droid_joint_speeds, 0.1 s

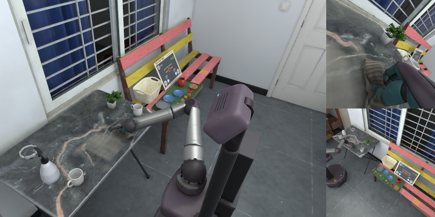R joints 63 71 80 108 -122 78 98, 576 -165 756, 11 -11 -99, 69 -70 16, 0, tips 26 44 121, 18 62 125, 4 46 125, -12 47 122, -27 49 109. Torso joints 503. Base. Camera -65 654 1771, 33 -71 -62, -88 -47 7

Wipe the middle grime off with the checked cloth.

[-0.41, 0.14, -0.05, -0.78, 0.10, -0.25, -0.50, 1.00, 0.000, 0.000, 0.000, 0.000, 0.000, 0.000, 0.000, 0.000, 0.000, 0.000, 0.000, 0.000, 0.000, 0.000, 0.000, -0.003, 0.000, 0.000, 0.00]
